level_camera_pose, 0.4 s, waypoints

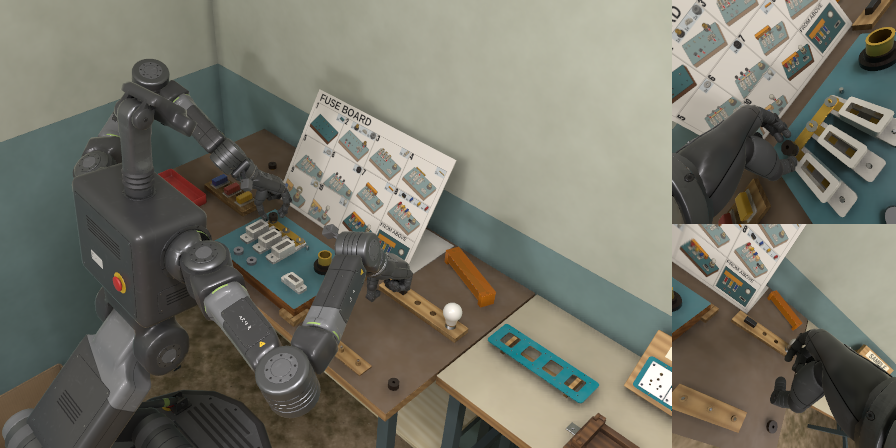R 117 1100 1157, 0 100 0, 74 0 67, 15, tips 18 25 107, 17 68 108, 6 43 74, -10 40 66, -21 39 60. L -160 1191 1563, 0 100 -1, -93 -1 -36, 31, tips 15 -24 124, 23 -70 126, 6 -70 125, -10 -41 66, -21 -39 59. Base. Camera 1272, 1 62 79, 100 -1 0
R529775539500600500574500567015t500500500i500500500m500500500r500500500l500500500 L460798641500600499407499464031t500500500i500500500m500500500r500500500l500500500 B500500500

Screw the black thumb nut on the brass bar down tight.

R529775539500600500574500567016t500501500r500501498 L460799641500600500470500405031i501499500l501500500
